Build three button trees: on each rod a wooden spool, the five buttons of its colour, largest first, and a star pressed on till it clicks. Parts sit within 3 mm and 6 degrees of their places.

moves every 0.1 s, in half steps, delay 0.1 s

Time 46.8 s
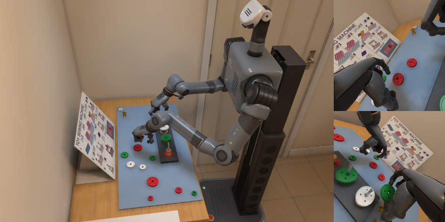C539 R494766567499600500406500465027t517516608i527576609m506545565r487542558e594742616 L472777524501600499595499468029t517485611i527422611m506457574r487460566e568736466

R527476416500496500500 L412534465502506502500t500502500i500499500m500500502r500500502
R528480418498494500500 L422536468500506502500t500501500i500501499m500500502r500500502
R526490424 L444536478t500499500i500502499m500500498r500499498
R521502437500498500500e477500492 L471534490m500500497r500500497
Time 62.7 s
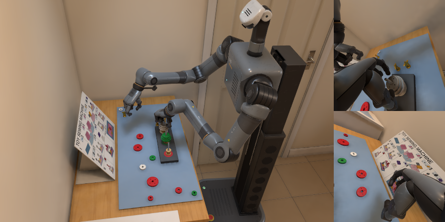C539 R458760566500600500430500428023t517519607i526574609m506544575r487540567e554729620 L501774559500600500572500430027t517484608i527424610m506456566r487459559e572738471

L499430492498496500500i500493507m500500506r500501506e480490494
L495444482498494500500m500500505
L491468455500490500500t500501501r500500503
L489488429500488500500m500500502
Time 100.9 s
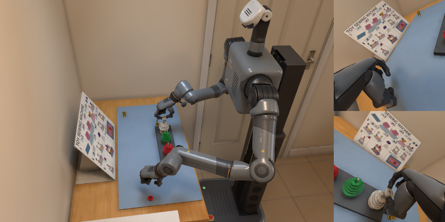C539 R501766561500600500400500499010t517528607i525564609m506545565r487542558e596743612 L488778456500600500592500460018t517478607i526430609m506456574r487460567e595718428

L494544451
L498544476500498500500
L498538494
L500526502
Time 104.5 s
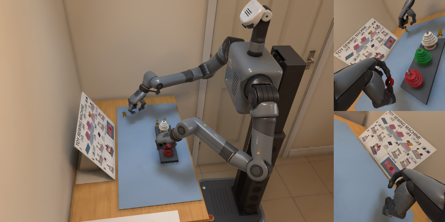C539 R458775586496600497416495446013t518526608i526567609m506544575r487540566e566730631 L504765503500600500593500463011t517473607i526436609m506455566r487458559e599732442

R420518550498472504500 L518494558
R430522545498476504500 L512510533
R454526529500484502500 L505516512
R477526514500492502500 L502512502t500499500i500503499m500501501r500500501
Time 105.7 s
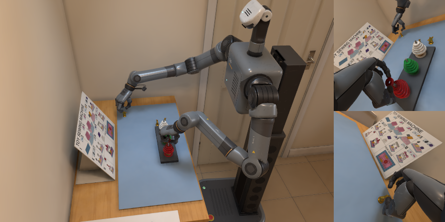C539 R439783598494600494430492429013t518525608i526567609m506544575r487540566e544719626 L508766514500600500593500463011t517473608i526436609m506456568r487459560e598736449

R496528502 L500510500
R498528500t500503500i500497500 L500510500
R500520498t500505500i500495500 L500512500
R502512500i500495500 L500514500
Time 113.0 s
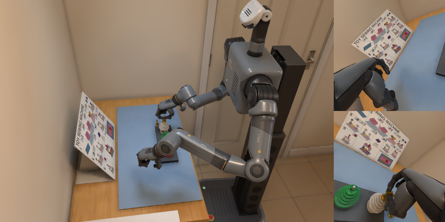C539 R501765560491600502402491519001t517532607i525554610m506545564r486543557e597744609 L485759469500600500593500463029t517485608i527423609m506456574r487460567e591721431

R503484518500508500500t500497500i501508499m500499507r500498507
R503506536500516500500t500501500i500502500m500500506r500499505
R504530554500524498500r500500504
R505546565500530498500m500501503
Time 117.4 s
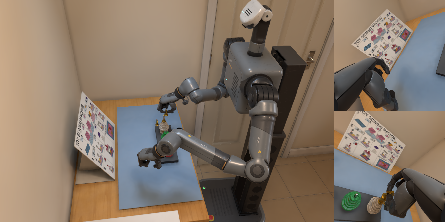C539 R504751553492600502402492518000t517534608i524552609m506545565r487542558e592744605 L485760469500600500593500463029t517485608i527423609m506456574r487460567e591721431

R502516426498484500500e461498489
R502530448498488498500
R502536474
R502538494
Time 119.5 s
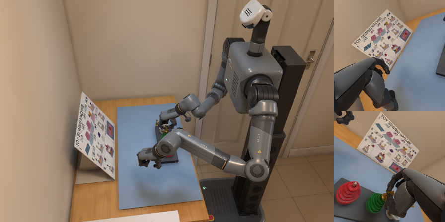C539 R504765538491599505401490509000t517535608i524551610m506545564r486543557e584744604 L485759469500600500593500463029t517485608i527423609m506456574r487460567e591721431

R500512500
R500512502
R502514502
R500518502
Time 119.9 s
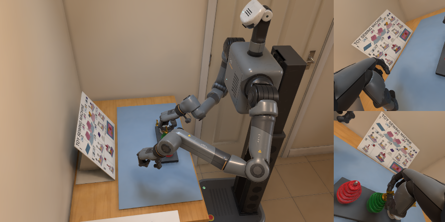C539 R504766538490599504401490509000t517535608i524551609m506545564r486543557e585744604 L485759469500600500593500463029t517485608i527423609m506456574r487460567e591721431

R500522502
R500528502
R500532502
R498502500500500498500
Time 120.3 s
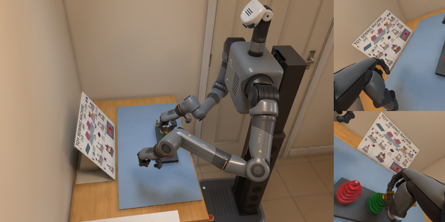C539 R504767538489599504401489509000t516534607i524551609m506545564r486543557e585744604 L486759469500600500593500463029t517485608i527423609m506456574r487460567e591721431

hold
hold
hold
hold
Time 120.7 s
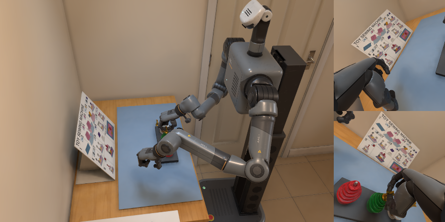C539 R504766538490599504401490509000t516535607i524551609m506545564r486543557e585744604 L485759469500600500593500463029t517485608i527423609m506456574r487460567e591721431

hold
R502502502502500500500t503515492i499486490
R502500502t501505498i500495497
Rt500499500i500501500
R500498502t500498500
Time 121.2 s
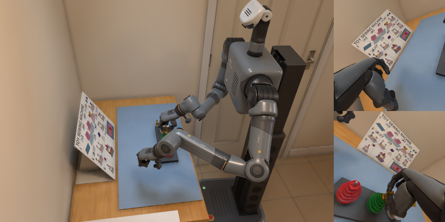C539 R504766538490599505401490509000t516534608i524551609m506545564r486543557e585744604 L485760469500600500593500463029t517485608i527423609m506456574r487460567e591721431

R500496502t500497500i500502500
R500494500t500500499i500499500
R500482500t500497500i500503500
R500470502t500493500i501511499m500499504r500499504
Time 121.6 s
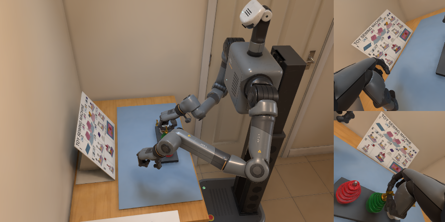C539 R504766538490599505401490509000t516532607i524553610m506545564r486543557e585744604 L485759469500600500593500463029t517485608i527423609m506456574r487460567e591721431

R495460516500498498500t501495500i501511499m500499507r500499505
R489456533498496498500t501499500m500499507r500499505
R481470561498494500500m500500506r500499505
R473488584498494500500m500500504r500499505
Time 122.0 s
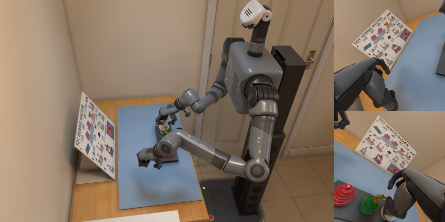C539 R502758541491599504401490507009t517528607i525563609m506544570r487542561e584744605 L485759469500600500593500463029t517485608i527423609m506456574r487460567e591721431

R468502598498492498500m500500503e517484569
R468512602498492498500e520480574
R468520602496492500500
R471530594496492500500
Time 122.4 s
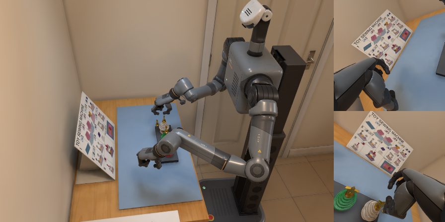C539 R496757562492600502400492502008t517529607i526564609m506543574r487541566e588741619 L485759469500600500593500463029t517485608i527423609m506456574r487460567e591721431

R476540572
R484552551500498500500
R492570525
R499584508
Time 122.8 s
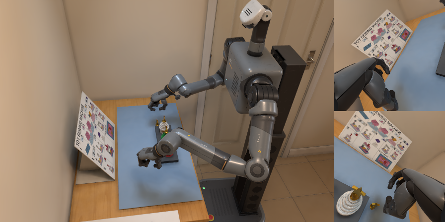C539 R491766578492600500400492498008t517529607i526564609m506543575r487541566e593737628 L485759469500600500593500463029t517485608i527423609m506456574r487460567e591721431

R502574500
R502552500
R500530498
R500512498
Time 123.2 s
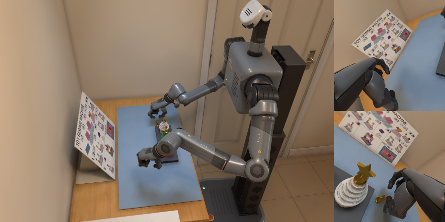C539 R490782580492600500400492498008t517529607i526564609m506543575r487541566e597738626 L485759469500600500593500463029t517485608i527423609m506456574r487460567e591721431

hold
hold
R500512498
R500524496500502500500
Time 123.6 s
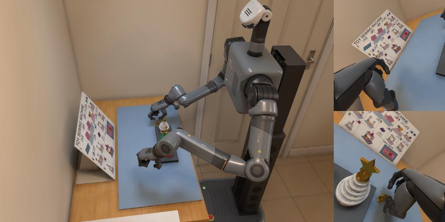C539 R490783579492600500400492498008t517529607i526564609m506543575r487541566e597738626 L485759469500600500593500463029t517485608i527423609m506456574r487460567e591721431

R500530498
R500530500t500502500i500497500
R500522500t500504500i500495500
R500512500t500504500e496498504
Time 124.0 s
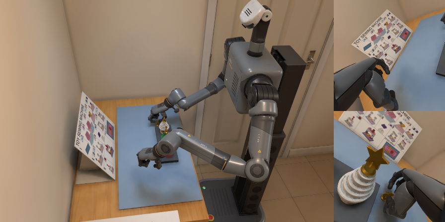C539 R490789579492600500400492498008t517529607i525563609m506543575r487541566e597739624 L485759469500600500593500463029t517485608i527423609m506456574r487460567e591721431

Ri500495500
Rt500502500i500495500
Rt500497500i500495500
Ri500495500
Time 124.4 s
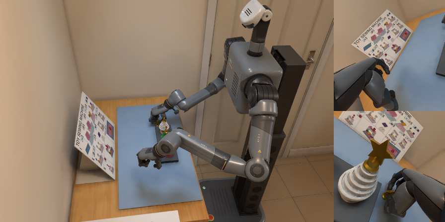C539 R490791579492600500400492498001t517533607i525557609m506543575r487541566e597738625 L485759469500600500593500463029t517485608i527423609m506456574r487460567e591721431

Ri500495500
Rt500503499i500499499
R500494500t501506499i500498498m500500497r500500497
R500484500
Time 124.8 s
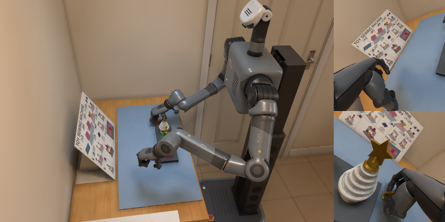C539 R490791579492600500400492498001t517530607i524552609m506543575r487541566e597738625 L485759469500600500593500463029t517485608i527423609m506456574r487460567e591721431

R500468500t500505499m500500497r500500497
R500452500i500497499m500500497r500500497
R500428500m500500497
R500410500i500496498m500500497r500500497
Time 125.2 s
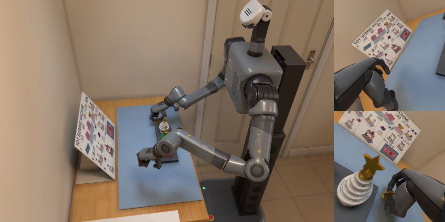C539 R490784579492600500400492498000t517534607i524552608m506544571r487541563e596738626 L485759469500600500593500463029t517485608i527423609m506456574r487460567e591721431

R500410500500502500500t501504499m500500497r500500497
R500420496500504498500
R504434480500504498500m500501498r500501498
R509446459500504500500
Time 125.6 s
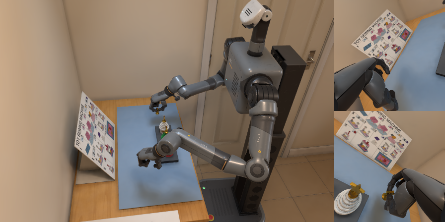C539 R491765579492600500400492500000t517534607i524552609m506544567r487541559e593737627 L485759469500600500593500463029t517485608i527423609m506456574r487460567e591721431

R517460435e470512470
R523468415502504500500e467514459
R525476408e468516447
R525482406500502500500e470516442
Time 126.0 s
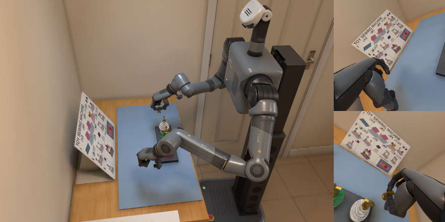C539 R494755565492600500400492503000t517534608i524552609m506545566r487542558e587740620 L485759469500600500593500463029t517485608i527423609m506456574r487460567e591721431

R525488404500504500500e471514438
R525490404e473510436
R527490404498502498500e460502445
R527492404498502498500e452496452
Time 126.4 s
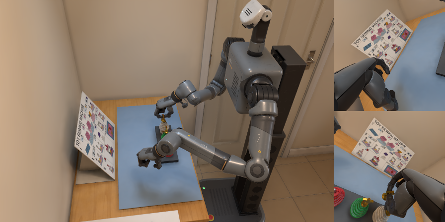C539 R500752544492600501400492505000t517534608i524552609m506545566r487542558e581743606 L485759469500600500593500463029t517485608i527423609m506456574r487460567e591721431

R525498406500502500500e462496443
R523506411500504500500e481498438
R519518429
R514530453
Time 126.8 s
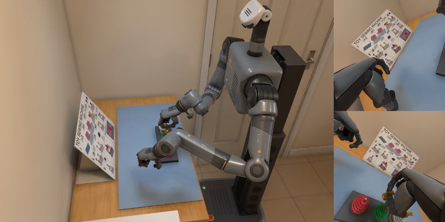C539 R506752523492600501401492508000t517534608i524552609m506545566r487542558e573742594 L485760469500600500593500463029t517485608i527423609m506456574r487460567e591721431

R508538479
R502538496
R500526502
R500514500
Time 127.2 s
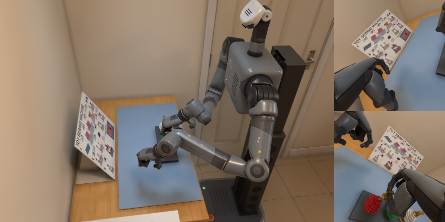C539 R507759516492600501401492508000t517534608i524552609m506545566r487542558e574743591 L485759469500600500593500463029t517485608i527423609m506456574r487460567e591721431

R500506500
hold
hold
hold
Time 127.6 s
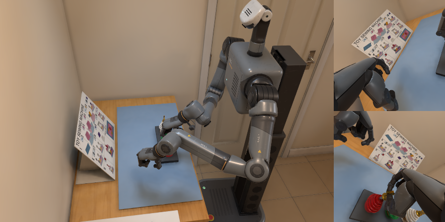C539 R507761516492600501401492508000t517534608i524552609m506545566r487542558e574743592 L485760469500600500593500463029t517485608i527423609m506456574r487460567e591721431

hold
R500502500500502500500t501506498i499494497r500500501
R500502496500512500500t502512494i499489493
R500504494500518500500t503518490i499484488
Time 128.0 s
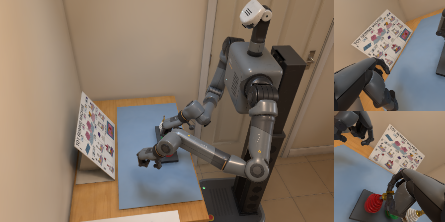C539 R507761516492600501401492508000t517534608i524552609m506545566r487542558e575743591 L485759469500600500593500463029t517485608i527423609m506456574r487460567e591721431

R500504496500512500500t504519490i499483487m500500499r500501499
R500504500i499482487m500500498
R502506500r500501498
R502510500i499482486
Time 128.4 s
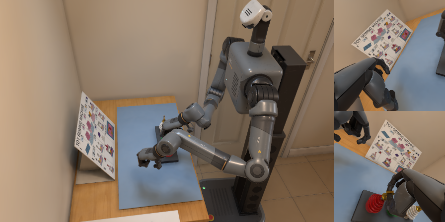C539 R507762516493600501402492517000t517536607i524552610m506545565r487543558e575743588 L485760469500600500593500463029t517485608i527423609m506456574r487460567e591721431

R500512500
R500512500
R500512500
R502512500
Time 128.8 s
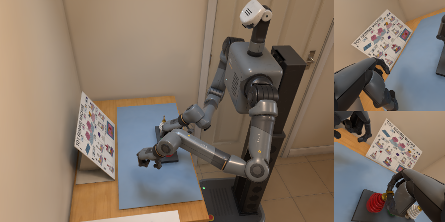C539 R507764516492600501402492517000t517536608i524552610m506545564r486543557e576743589 L485759469500600500593500463029t517485608i527423609m506456574r487460567e591721431

R502510500
R502510500
R502514500
R502518500
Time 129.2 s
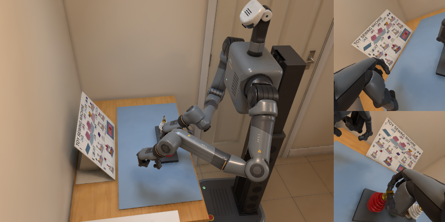C539 R507766516492600501402492517000t517536607i524552610m506545564r486543557e576743589 L485759469500600500593500463029t517485608i527423609m506456574r487460567e591721431

R502522500
R502526500
R502530500
R498502498500500500500
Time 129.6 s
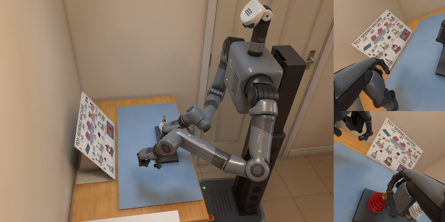C539 R507767516491600501402491517000t517536607i524553609m506545564r486543557e576743589 L486759469500600500593500463029t517485608i527423609m506456574r487460567e591721431

R498500500502500498500
hold
hold
hold
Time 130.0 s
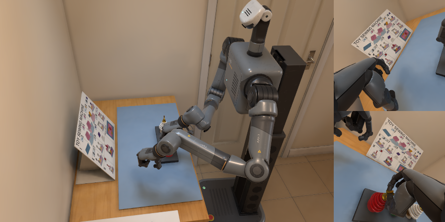C539 R507766515492600501402492517000t517536607i524552609m506545564r486543557e576743589 L485760469500600500593500463029t517485608i527423609m506456574r487460567e591721431

hold
R502502500i499483487
R502502502t501509496i499491495
R502500502t500499500i500499500
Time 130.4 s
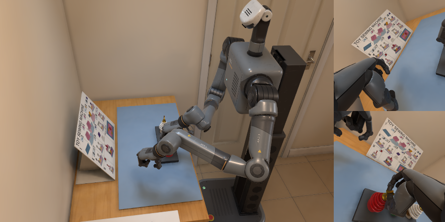C539 R507766515492600501402492517000t517536607i524552609m506545564r486543557e576743589 L485759469500600500593500463029t517485608i527423609m506456574r487460567e591721431

Ri500501500
R500498500t500498500i500502500
R500496500t500498500i500503500
R500494500t500500499i500500499
